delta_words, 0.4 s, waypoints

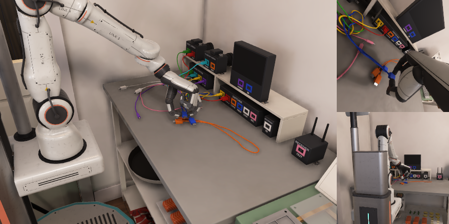R 60 600 980, 4 95 -32, 100 -1 7, 6, tips 25 48 154, 25 86 156, 9 64 89, -14 61 79, -31 60 72. Base. Camera 1504, 0 51 86, 100 1 0

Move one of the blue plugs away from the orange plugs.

R left 67 up 23 away 29 tipnear 1 cw 15 tipleft 1 close 6t500507497i501492496m500500500r500500500l501500501 B500500500
